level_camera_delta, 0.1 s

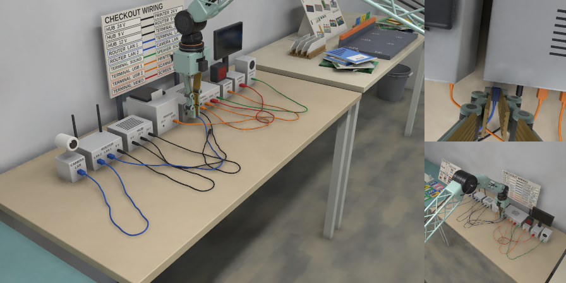R -76 717 1601, 0 100 0, 59 0 81, 12. Base. Camera 1567, 0 47 88, 100 1 0

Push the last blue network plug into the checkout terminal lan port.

R495500504500500500488 B500500500
